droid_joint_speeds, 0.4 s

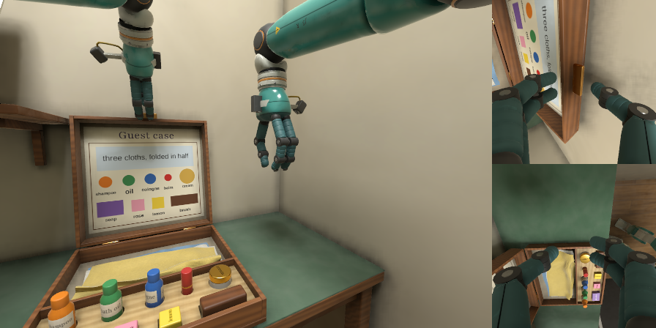R joints 111 20 -75 28 -85 97 6, 626 -56 233, 0 -2 -100, -90 -44 0, 40, tips 0 -29 146, 12 28 147, -12 28 147. L joints 103 48 -57 63 -124 88 56, 717 252 360, 59 23 -77, 71 31 63, 43, tips 0 31 145, 12 -30 147, -12 -30 147. Torso joints 468. Base. Head 0 7. Camera 200 0 279, 99 0 -12, 0 -100 0

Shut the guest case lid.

[0.00, 0.00, 0.00, 0.00, 0.00, 0.00, 0.00, 0.69, 0.000, 0.000, 0.000, 0.000, 0.000, 0.000, 0.000, 0.000, 0.000, 0.07, -0.16, 0.01, -0.46, 0.12, -0.01, -0.26, 0.66, 0.000, 0.000, 0.000, 0.000, 0.000, 0.000, 0.000, 0.000, 0.000, 0.000, 0.000, 0.000, 0.000, 0.00, 0.00]
